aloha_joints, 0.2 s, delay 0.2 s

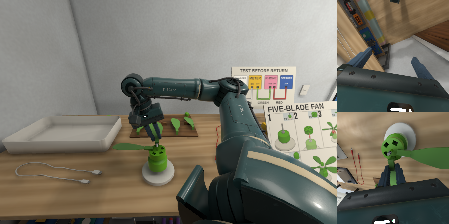R joints 128 70 -116 111 -79 112 -94, 356 -390 138, -20 -23 -95, 71 64 -30, 16. L joints 138 29 -119 76 -50 98 -141, 485 191 287, 0 0 -100, 0 100 0, 110. Torso joints 265. Base. Head -55 24. Camera 82 -76 427, 52 -75 -41, -82 -57 0
[2.402, 0.507, -2.081, 1.323, -0.881, 1.713, -2.464, 1.00, 2.228, 1.226, -2.028, 1.943, -1.372, 1.949, -1.648, 0.14, 0.265, 0.000, 0.000, 0.000, -0.965, 0.424]

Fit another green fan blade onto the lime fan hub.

[2.402, 0.507, -2.081, 1.323, -0.881, 1.713, -2.464, 1.00, 2.194, 1.236, -2.039, 1.958, -1.399, 1.914, -1.641, 0.00, 0.265, 0.000, 0.000, 0.000, -0.963, 0.424]
